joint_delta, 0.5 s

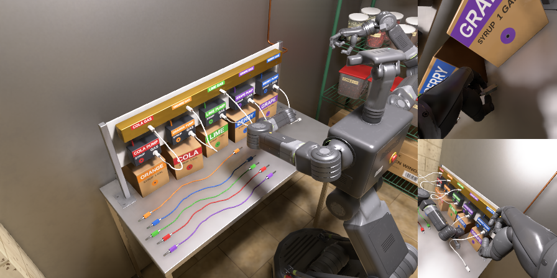R joints 125 87 -73 110 124 -73 8, 342 -311 458, 21 42 -88, 79 47 41, 18, tips 17 24 106, 17 70 108, 6 44 74, -10 40 66, -21 39 59. L joints 79 -1 -102 77 31 -84 89, 541 -56 9, 17 21 -96, -98 -4 -18, 0, tips 18 -34 105, 19 -55 106, 6 -44 72, -10 -41 64, -21 -39 57. Torso joints 310. Base. Camera -332 967 1103, 61 -46 -64, -65 -76 -6

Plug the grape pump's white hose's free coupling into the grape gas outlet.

R500500500500500500500501t500500500i500501499m500500500r500500500l500500499 L483514526512498495551500t500496500i500502500m500500494r500500496l500499496 B500500500
